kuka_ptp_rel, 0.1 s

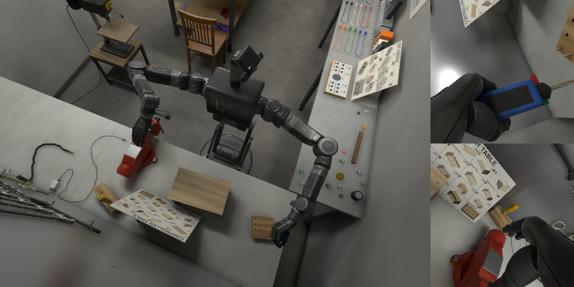R joints 121 73 -94 124 78 -89 46, 401 -327 333, 0 -17 -98, 100 0 0, 96, tips 15 -12 123, 21 105 124, 4 106 125, -13 107 121, -28 104 102. L joints 89 77 -101 81 138 -17 -120, 594 503 205, 79 34 -50, -41 91 -2, 9, tips 12 -32 123, 20 -63 124, 5 -48 123, -12 -54 121, -28 -55 109. Torso joints 373. Base. Camera 710 220 1380, -37 -17 -91, -41 91 -1

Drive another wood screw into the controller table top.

R: GRIP(95.7)
L: GRIP(0.0)
